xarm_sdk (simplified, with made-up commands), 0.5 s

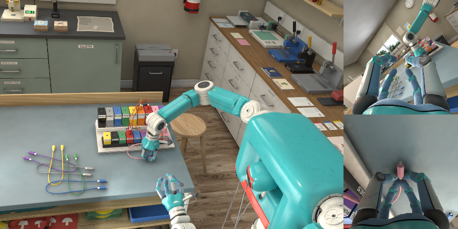R 420 -461 13, 9 -2 -100, 81 58 6, 9, tips 0 -15 123, 14 0 123, 0 8 120, -8 0 120. L 414 -148 183, 8 -96 25, -100 -8 0, 30, tips 0 22 124, 22 0 123, 0 -22 123, -22 0 123. Base. Camera 729 739 1123, -26 -78 -56, -96 23 12
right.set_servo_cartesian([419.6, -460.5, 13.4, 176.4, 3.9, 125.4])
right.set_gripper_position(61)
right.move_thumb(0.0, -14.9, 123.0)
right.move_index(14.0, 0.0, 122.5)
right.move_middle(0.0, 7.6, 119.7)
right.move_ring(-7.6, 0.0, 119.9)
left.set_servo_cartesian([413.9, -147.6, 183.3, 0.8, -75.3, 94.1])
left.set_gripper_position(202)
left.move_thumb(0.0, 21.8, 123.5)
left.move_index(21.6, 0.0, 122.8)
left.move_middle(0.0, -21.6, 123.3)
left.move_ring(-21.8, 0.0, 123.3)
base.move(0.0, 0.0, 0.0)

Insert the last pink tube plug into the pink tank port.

right.set_servo_cartesian([421.2, -446.6, 89.8, 176.9, 2.5, 114.7])
right.set_gripper_position(0)
right.move_thumb(0.0, -9.1, 121.2)
right.move_index(7.4, 0.0, 120.0)
right.move_middle(0.0, 7.5, 120.0)
right.move_ring(-6.1, 0.0, 120.2)
left.set_servo_cartesian([413.8, -147.6, 183.3, 0.9, -75.3, 94.0])
left.set_gripper_position(203)
left.move_thumb(0.0, 21.4, 123.6)
left.move_index(21.8, 0.0, 123.1)
left.move_middle(0.0, -22.1, 123.3)
left.move_ring(-21.5, 0.0, 123.3)
